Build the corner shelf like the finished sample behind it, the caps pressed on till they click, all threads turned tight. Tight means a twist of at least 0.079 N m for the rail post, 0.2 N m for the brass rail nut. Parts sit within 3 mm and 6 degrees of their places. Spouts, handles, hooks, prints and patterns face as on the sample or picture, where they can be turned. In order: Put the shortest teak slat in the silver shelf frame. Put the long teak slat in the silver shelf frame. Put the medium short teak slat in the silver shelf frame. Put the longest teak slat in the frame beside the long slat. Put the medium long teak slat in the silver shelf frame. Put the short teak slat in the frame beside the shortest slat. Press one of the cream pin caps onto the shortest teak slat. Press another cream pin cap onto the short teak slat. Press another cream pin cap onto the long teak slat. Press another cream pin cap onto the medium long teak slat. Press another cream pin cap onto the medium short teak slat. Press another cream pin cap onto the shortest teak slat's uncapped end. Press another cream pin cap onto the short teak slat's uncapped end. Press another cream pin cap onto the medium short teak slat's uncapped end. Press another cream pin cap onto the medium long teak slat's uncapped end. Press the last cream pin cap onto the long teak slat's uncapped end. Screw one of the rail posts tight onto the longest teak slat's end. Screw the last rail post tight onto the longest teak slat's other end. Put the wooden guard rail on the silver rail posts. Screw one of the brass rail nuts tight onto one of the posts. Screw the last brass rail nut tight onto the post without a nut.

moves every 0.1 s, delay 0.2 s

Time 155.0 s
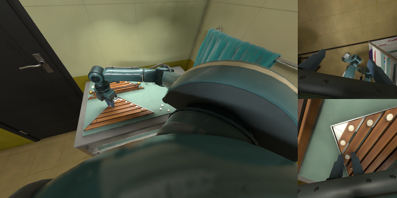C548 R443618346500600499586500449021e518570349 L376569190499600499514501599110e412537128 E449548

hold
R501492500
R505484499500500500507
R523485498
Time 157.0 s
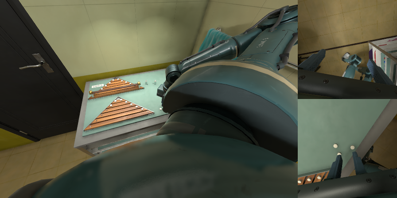C548 R528614337499600499585500448028e588517327 L376569190499600500514501599110e412537128 E449548

R502501500
hold
hold
R500505500
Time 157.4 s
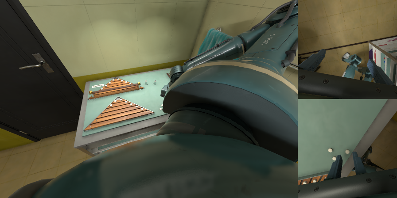C548 R530614337500600499585500448028e589515326 L376569190499600499514501599110e412537128 E449548

R500511500
R500515500
R500516500
R500513500
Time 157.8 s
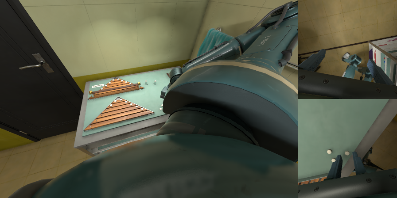C548 R530619337500600499585500448028e588518328 L376569190499600499514501599110e412537128 E449548

R500508500
R500503500
hold
hold
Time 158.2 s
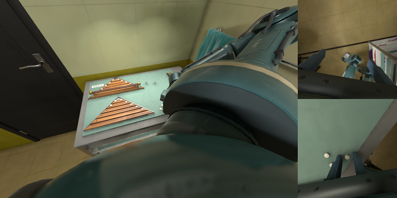C548 R530623337500600499585500448028e587520330 L376569190499600499514501599110e412537128 E449548

R500500500500500500472
hold
hold
hold
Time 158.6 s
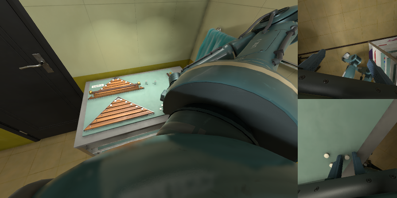C548 R530623337500600499585500448016e587520330 L376569190499600499514501599110e412537128 E449548

hold
hold
hold
hold
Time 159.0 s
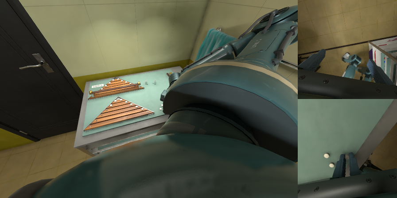C548 R530623337500600499585500448011e587520330 L376569190499600499514501599110e412537128 E449548

R500492500
R497483500
R484475500
R470473500
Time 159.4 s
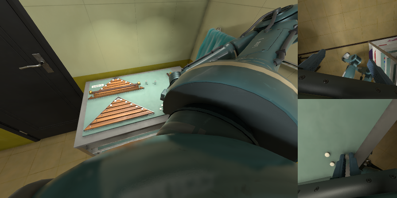C548 R530619337500600499585500448011e588518328 L376569190499600499514501599110e412537128 E449548

R458483499
R450494498
R446500499
R445501499
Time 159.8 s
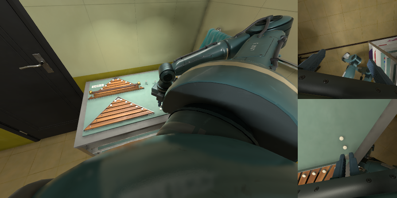C548 R512611337500600499586499448011e582531337 L376569190499600499514501599110e412537128 E449548

R445500498
R445500499e447546519
R445501499
R446500498
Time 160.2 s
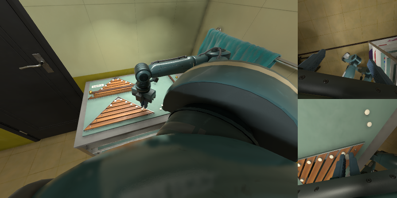C548 R488611336501600499586499449011e561555348 L376569190499600499514501599110e412537128 E449548

R446500498
R446500499
R446500498
R447500498
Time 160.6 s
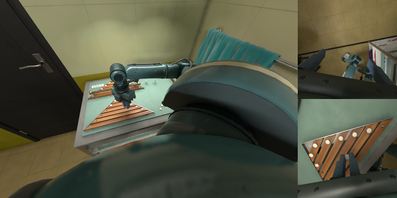C548 R464611337501600499586499449011e536567351 L376569190499600499514501599110e412537128 E449548

R451502499
R457503499
R471506499
R486509500
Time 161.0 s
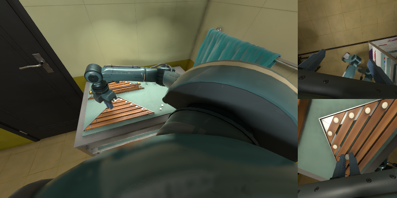C548 R442612337501600499586499449011e514569348 L376569190499600499514501599110e412537128 E449548

R495507500
hold
R500500500
hold
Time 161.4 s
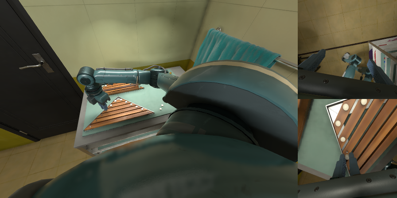C548 R438614336500600500586499449011e511570346 L376569190499600499514501599110e412537128 E449548

R500500501
R501504502
R502508503
R502509503
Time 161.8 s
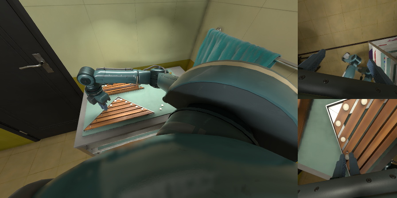C548 R438615337500600500586500449011e511570347 L376569190499600499514501599110e412537128 E449548

R501508501
R500506500
R500506500
R500509500
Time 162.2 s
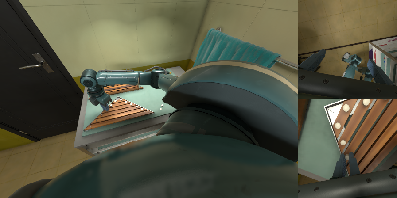C548 R439618338500600499586499449011e512572346 L376569190499600499514501599110e412537128 E449548

R500513500
R500518500
R500522500
R501523500
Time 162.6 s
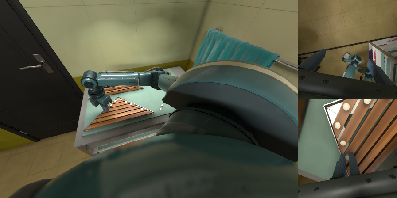C548 R437620337500600500587500450011e511573346 L377570188499600500513500599110e412539127 E449548

hold
hold
R500510500
R500500500
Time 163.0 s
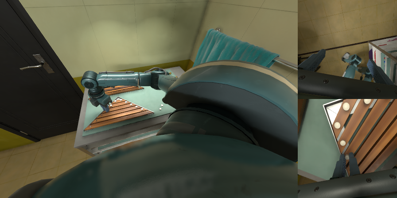C548 R438619337500600500587500451011e512573346 L379570187499600500512500599110e415538127 E449548

R500498500
hold
hold
hold
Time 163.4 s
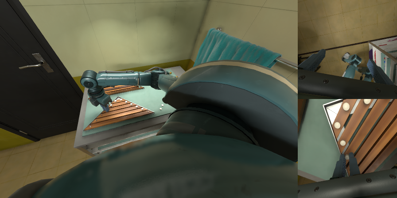C548 R439619337500600500586499449011e512572346 L376569190499600499514501599110e412537128 E449548

R500499500500500500510
R500500500
hold
hold
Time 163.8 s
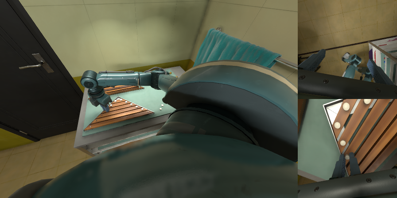C548 R439619337500600500586500449021e512572346 L376569190499600499514501599110e412537128 E449548

hold
R500492500
R504485500500500500508
R521486503
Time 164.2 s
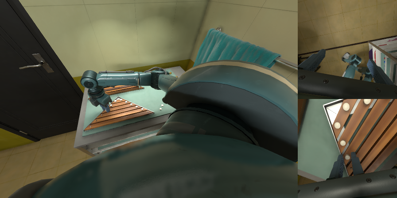C548 R439618337500600499586499449021e512572346 L376569190499600499514501599110e412537128 E449548

R540491506
R550496507
R553499507
R554500507
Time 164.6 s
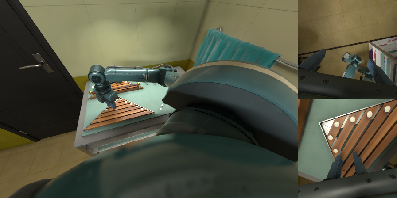C548 R454613339500600500586500449029e527569350 L376569190499600499514501599110e412537128 E449548

R553500507
R553500507
R553500507
R554500507
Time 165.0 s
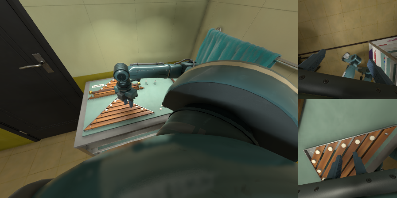C548 R478613342500600500586500449029e552562350 L376569190499600499514501599110e412537128 E449548

R553500507
R553500507
R553500507
R550501507
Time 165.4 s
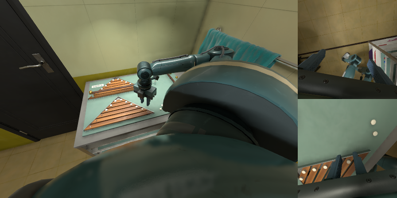C548 R501613344500600499586500449029e574543343 L376569190499600499514501599110e412537128 E449548

R543501506e524460476
R530502504e514476483
R517504503
R508503501500500499500
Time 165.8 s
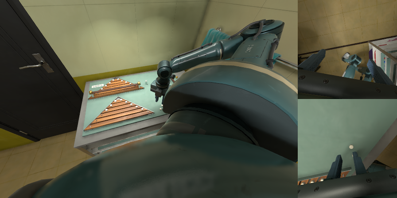C548 R520613346499600499585500448029e585525333 L376569190499600499514501599110e412537128 E449548

R503501500
hold
hold
R499505501
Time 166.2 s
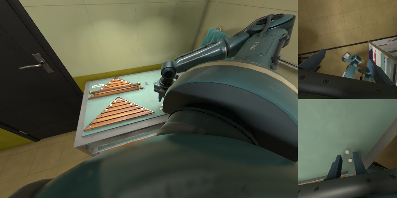C548 R522614346500600499585500448029e585524332 L376569190499600499514501599110e412537128 E449548

R499511500
R500515500
R500516500
R500513500
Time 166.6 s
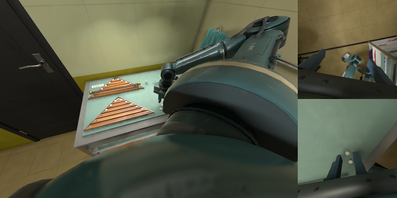C548 R522618347500600499585500448029e584526334 L376569190499600499514501599110e412537128 E449548

R500508500
hold
R500501500
R500500500500500500471
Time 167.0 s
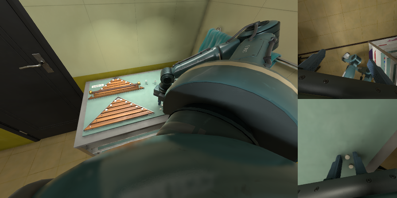C548 R522622347500600499585500448029e583528335 L376569190499600499514501599110e412537128 E449548

R500500500
hold
hold
hold
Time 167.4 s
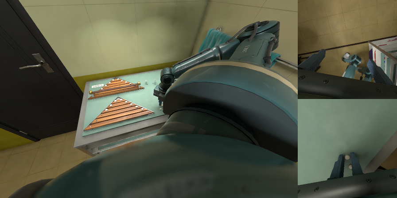C548 R522622347500600499585499448012e583528335 L376569190499600499514501599110e412537128 E449548

hold
hold
hold
R500492500
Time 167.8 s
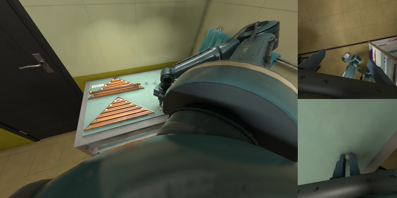C548 R522622347500600499585500448011e583528335 L376569190499600499514501599110e412537128 E449548

R498483500
R486476497
R471474493
R459482491
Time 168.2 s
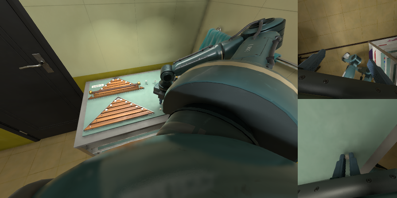C548 R519616346500600499585500448011e584527334 L376569190499600499514501599110e412537128 E449548

R452493489
R448499488
R447500488
R448500488
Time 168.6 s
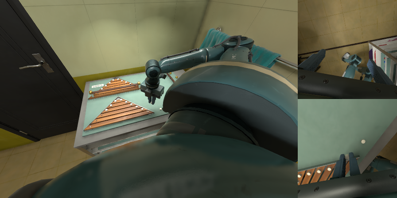C548 R499611342501600499586499449011e572545344 L376569190499600499514501599110e412537128 E449548

R448501488e446538512
R447501488e444531508
R447500488e443525504
R448500487
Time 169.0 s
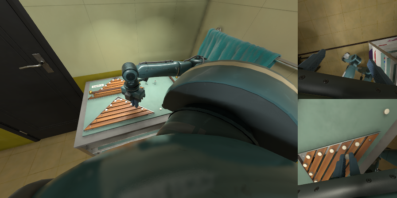C548 R476611337501600499586499449011e548563350 L376569190499600499514501599110e412537128 E449548

R448500487
R448500488
R449500488
R453502489
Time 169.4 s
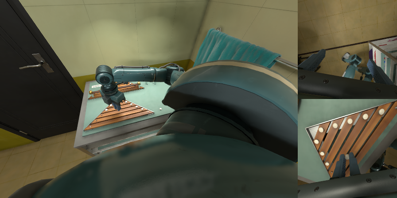C548 R452611332501600499586499449011e523570349 L376569190499600499514501599110e412537128 E449548

R459503491
R473506494
R486508497
R495506499
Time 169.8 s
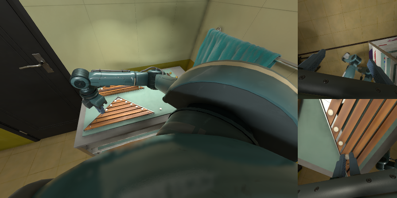C548 R435612329501600500586499449011e506571344 L376569190499600499514501599110e412537128 E449548

hold
hold
hold
R502505502
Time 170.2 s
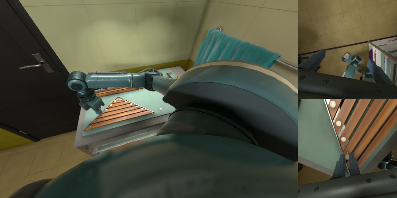C548 R433614328501600500586499449011e505572343 L376569190499600499514501599110e412537128 E449548

R502509503
R501509502
R501507501
R501506500
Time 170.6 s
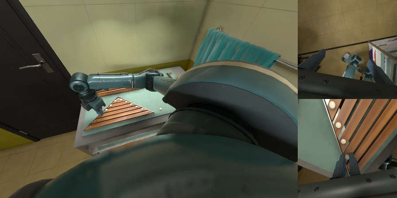C548 R434617329501600500586499449011e506573343 L376569190499600499514501599110e412537128 E449548

R500506500
R500510500
R500514500
R500518500
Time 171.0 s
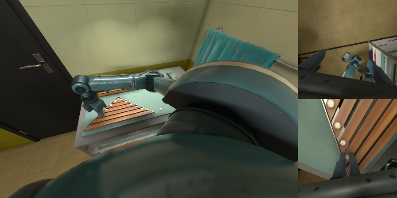C548 R434619329500600500586500449011e506574343 L376569190499600500514501599110e412537128 E449548

R500522500
R501523500
hold
hold
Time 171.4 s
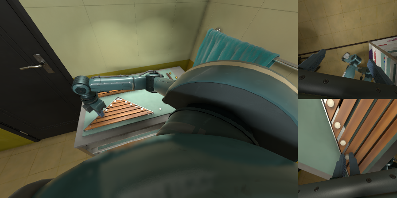C548 R433619328500600500587500451011e506574343 L379570187499600500512500599110e415538127 E449548

R500510501
R500500501
R500498501
hold
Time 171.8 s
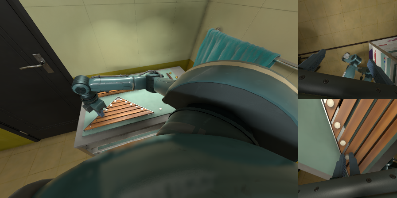C548 R433620328501600499587499450011e505575343 L376571188499600499513501599110e412539127 E449548

hold
hold
R500499500501500500510
R500500500
